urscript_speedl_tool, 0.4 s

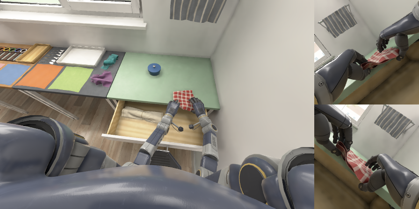R 260 707 402, -16 71 69, -15 -71 69, 62, tips 15 8 124, 21 85 125, 4 86 125, -13 83 122, -27 85 109. L 151 695 388, 32 70 63, -32 71 -63, 0, tips 16 -43 123, 21 -59 125, 4 -58 124, -12 -53 121, -28 -55 109. Base. Head 7 60. Camera 1506, 0 87 50, 100 0 0

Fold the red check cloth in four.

speedl(in_tool([0.000, -0.001, -0.015, 0.00, 0.00, 0.00]), a=5) # right
rq_move(123) # right
set_thumb([0.000, 0.006, 0.000]) # right
set_index([0.000, -0.014, 0.000]) # right
set_middle([0.000, -0.017, 0.000]) # right
set_ring([0.000, -0.011, 0.000]) # right
set_little([0.000, -0.013, 0.000]) # right
speedl(in_tool([0.000, 0.000, 0.000, 0.00, 0.00, 0.00]), a=5) # left
rq_move(255) # left
set_thumb([0.000, 0.000, 0.000]) # left
set_index([0.000, 0.000, 0.000]) # left
set_middle([0.000, 0.000, 0.000]) # left
set_ring([0.000, 0.000, 0.000]) # left
set_little([0.000, 0.000, 0.000]) # left
set_base([0.000, 0.000, 0.000])
set_head([0.00, 0.00])
